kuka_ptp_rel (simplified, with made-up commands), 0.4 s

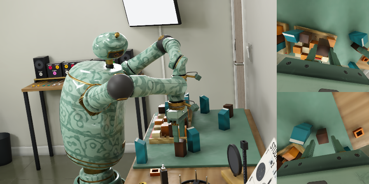R joints 141 53 -124 121 -101 90 50, 463 -249 95, -1 0 -100, -29 -96 0, 54. L joints 139 3 -108 92 150 -90 107, 464 -42 159, 0 1 -100, 1 -100 -1, 37. Torso joints 186. Base. Camera 608 -1713 638, -19 95 -23, 98 17 -10

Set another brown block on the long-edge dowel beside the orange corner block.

R: PTP_REL {A1 -1.79, A2 0.00, A3 -0.52, A4 0.29, A5 -1.15, A6 -1.77, A7 1.28}
L: PTP_REL {A1 -3.01, A2 -0.83, A3 -2.64, A4 1.73, A5 -5.14, A6 5.21, A7 -0.35}
L: GRIP(27.2)
SET_torso({t1 0.9})
